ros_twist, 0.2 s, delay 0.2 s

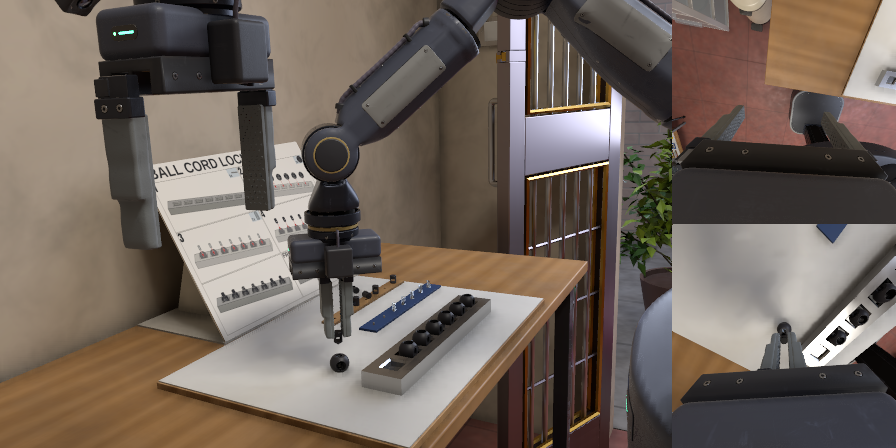R 525 -30 70, 0 0 -100, -81 -59 -1, 10. L 418 342 297, 0 0 -100, 0 -100 0, 110. Camera 151 675 369, 45 -87 -20, -89 -45 -5

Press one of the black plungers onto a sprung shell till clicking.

right_twist: {linear: {x: 0.003, y: -0.005, z: -0.035}, angular: {x: 0.00, y: 0.00, z: 0.00}}
right_gripper: {position: 0.007}
left_twist: {linear: {x: 0.000, y: 0.000, z: 0.000}, angular: {x: 0.00, y: 0.00, z: 0.00}}
left_gripper: {position: 0.110}
